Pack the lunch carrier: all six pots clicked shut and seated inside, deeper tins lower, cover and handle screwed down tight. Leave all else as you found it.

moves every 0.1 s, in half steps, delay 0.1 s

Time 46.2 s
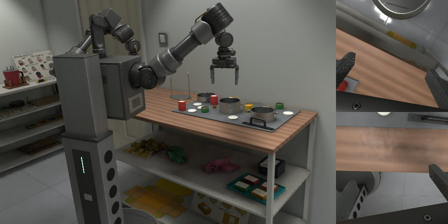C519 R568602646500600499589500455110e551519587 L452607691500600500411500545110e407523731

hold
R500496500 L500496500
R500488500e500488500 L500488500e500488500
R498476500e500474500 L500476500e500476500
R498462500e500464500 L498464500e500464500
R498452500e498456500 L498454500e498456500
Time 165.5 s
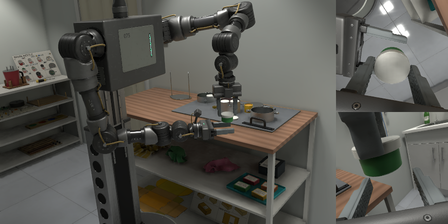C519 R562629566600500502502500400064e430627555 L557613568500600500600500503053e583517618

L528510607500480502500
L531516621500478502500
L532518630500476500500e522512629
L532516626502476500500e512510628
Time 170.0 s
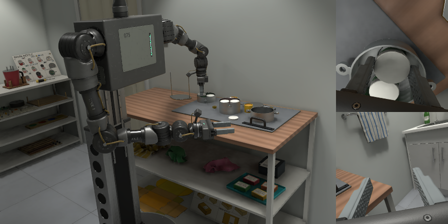C519 R562629566600500502502500400064e430627555 L550650772500600500517500599053e509545744

L500510498
L498510500
hold
hold
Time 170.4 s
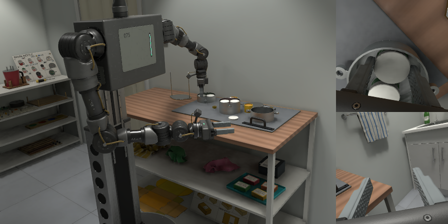C519 R562629566600500502502500400064e430627555 L550652772500600500517500599053e509546744

hold
L500502500500500500510
L500502500500500500508
hold
hold
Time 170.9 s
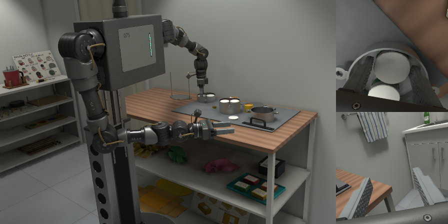C519 R562629566600500502502500400064e430627555 L550653772500600500517500599061e509546744

L500496500
L500484500
L500470500
L502462498500504500500
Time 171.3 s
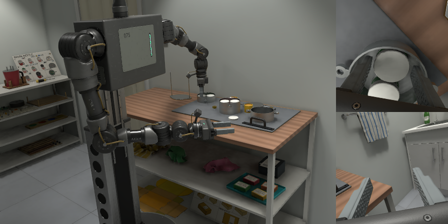C519 R562629566600500502502500400064e430627555 L550650772500600500517500599061e508544745

L511464495500510500507
L527474490500526500500
L550486485500544500500
L576496477500566500500
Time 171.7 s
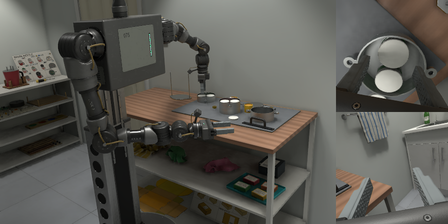C519 R561629566600500502502500400064e430627555 L556644770500600500534500594068e512539744

L593502471500580500500
L597506467500584500500
L593506469500582500500
L579508475500570500500
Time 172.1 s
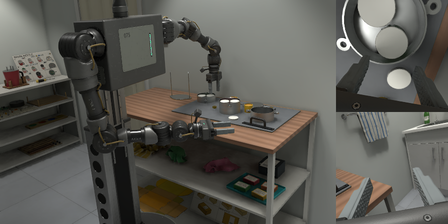C519 R562629566600500502502500400064e430627555 L575645764500600500580501560068e532537739

L562512480500558498500
L541516488502538498500
L525516492500524498500
L512510497500510500500
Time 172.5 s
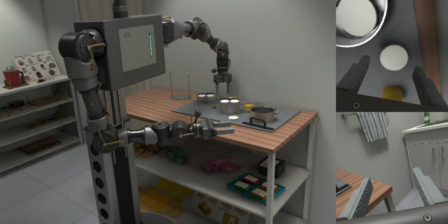C519 R562629566600500502502500400064e430627555 L585648761500600500595500532068e543538733

hold
L500500498
hold
hold
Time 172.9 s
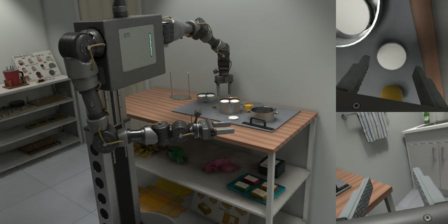C519 R562629566600500502502500400064e430627555 L586649761500600500595500531068e544539733

hold
L502516500
L502530502
L502536502
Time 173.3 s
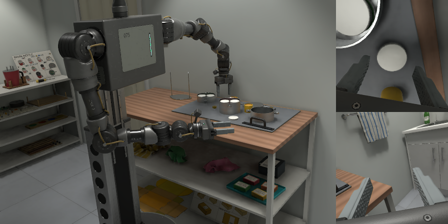C519 R562629566600500502502500400064e430627555 L586652761500600500595500531068e547539731

L498536500
L498532498
L498524498
hold
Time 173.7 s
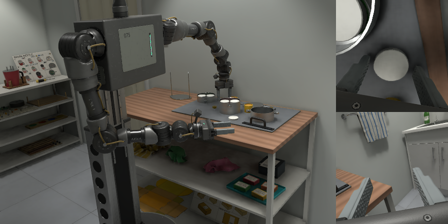C519 R562629566600500502502500400064e430627555 L586658761499600500595501531068e554542726

L500504500500500498473
hold
hold
hold
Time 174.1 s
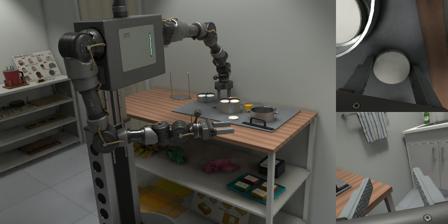C519 R562629566600500502502500400064e430627555 L586659761500600500595500531053e554542725

L500496500
L500478500
L500460498500504500500
L505446486500514500500e463462529
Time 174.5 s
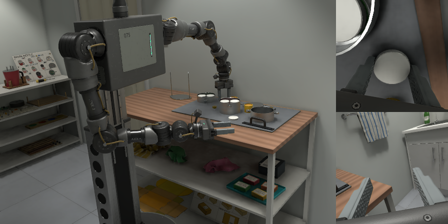C519 R562629566600500502502500400064e430627555 L586655761501600500595499530053e551539728

Re500498500 L515438469500530500500e470462521
L531434447500554502500
L543438428500572502500
L543448426500572500500
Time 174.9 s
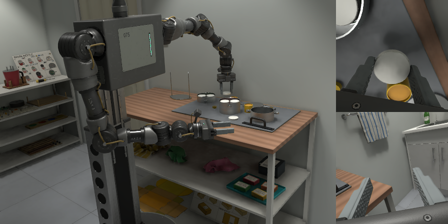C519 R562629566600500502502500400064e430627555 L591642751500600500600500496053e546532732

L536460439500562500500
L524472456500546500500
L517482469500530500500
L509492485500514500500
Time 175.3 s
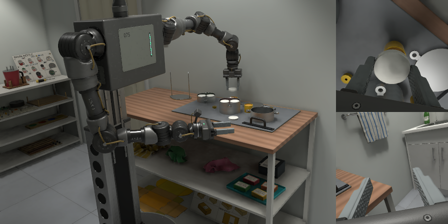C519 R562629566600500502502500400064e430627555 L597636742500600500593500463053e546530731

hold
hold
hold
L498518500498500500500
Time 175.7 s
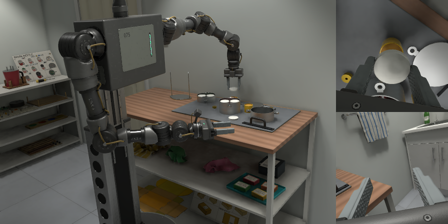C519 R562629566600500502502500400064e430627555 L598635741500600500592500461053e547530731

L498536500
L500546500
L500544500
L500534498
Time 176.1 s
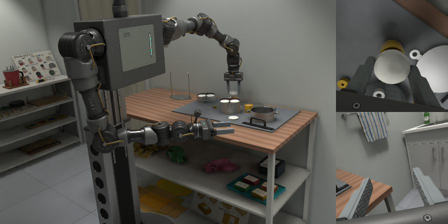C519 R562629566600500502502500400064e430627555 L597644741500600499592500460053e550534729

L498524500
L498520500
L500518500
L500518500
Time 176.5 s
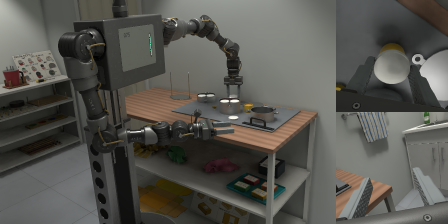C519 R562629566600500502502500400064e430627555 L597649741500600499592500460053e552536727

L500516500
L500514500
L500518500
L500520500
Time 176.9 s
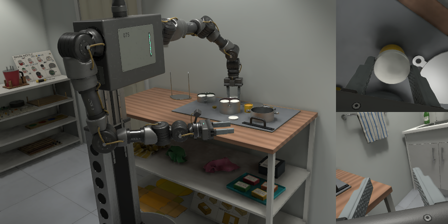C519 R561629566600500502502500400064e430627555 L597650741501600500592499461053e553537726

hold
hold
L500502500
L500482498
L503462494
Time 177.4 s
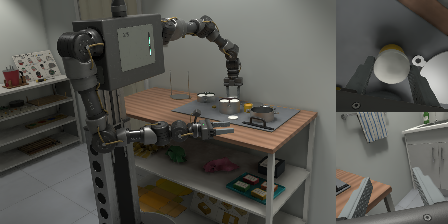C519 R562629566600500502502500400064e430627555 L597650741500600500592499460053e552536727

L505448484
L514454455500502500500
L527464426
L539474401
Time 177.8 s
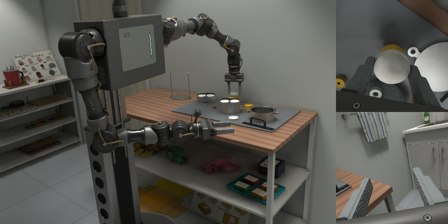C519 R561629566600500502502500400064e430627555 L599641737501600500592499460053e550533729

L547478388500502502500
L548478378
L546478376500502500500
L546482378
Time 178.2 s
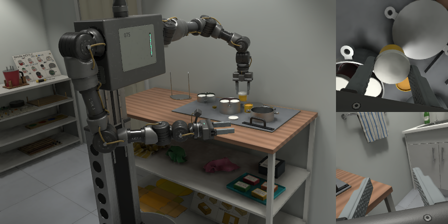C519 R562629566600500502502500400064e430627555 L609636712500600500591500459053e558537722

L545486380500504500500
L545490386
L544492392e554518435
L537494405500502500500
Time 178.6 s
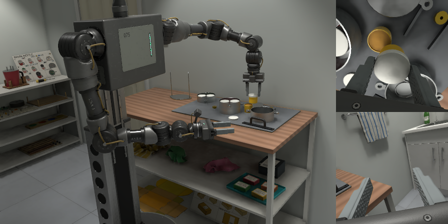C519 R562629566600500502502500400064e430627555 L618633688500600500590500457053e569542710

L529496424
L519500448
L513500465
hold
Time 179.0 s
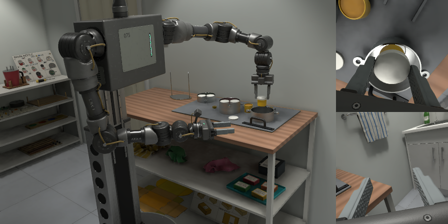C519 R562629566600500502502500400064e430627555 L624633673500600500590500456053e576544701

L501498494
hold
hold
hold
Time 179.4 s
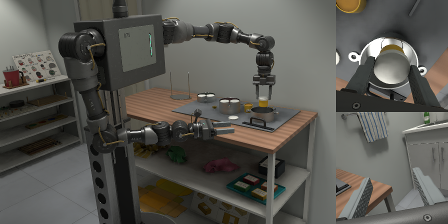C519 R562629566600500502502500400064e430627555 L624633672500600500590500456053e576544701

L500516500
L500532500
L500546500
L500552502
